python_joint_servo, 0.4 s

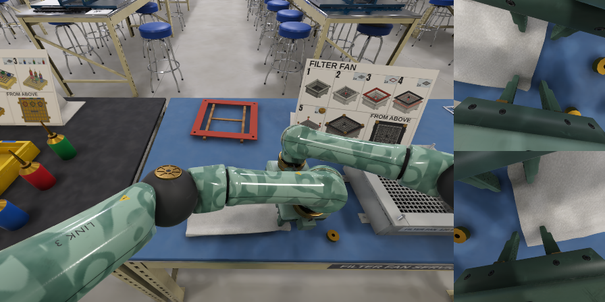R joints 75 34 -90 88 104 -92 -101, 488 -163 14, -5 5 -100, -7 100 5, 43. L joints 73 -23 -98 59 93 -100 121, 392 -174 15, 13 6 -99, 6 -100 -5, 42. Torso joints 335. Base. Head 0 46. Camera 146 0 552, 69 0 -72, 0 -100 0
right.servo_j([1.311, 0.585, -1.565, 1.531, 1.808, -1.608, -1.771])
right.gripper.move(0.043)
left.servo_j([1.274, -0.406, -1.711, 1.021, 1.627, -1.747, 2.104])
left.gripper.move(0.042)
torso.move(0.335)
base.move(0.000, 0.000, 0.000)
head.move(0.001, 0.804)

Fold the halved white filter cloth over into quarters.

right.servo_j([1.301, 0.574, -1.560, 1.515, 1.808, -1.594, -1.782])
right.gripper.move(0.028)
left.servo_j([1.272, -0.398, -1.719, 1.027, 1.632, -1.760, 2.105])
left.gripper.move(0.027)
torso.move(0.334)
base.move(0.000, 0.000, -0.001)
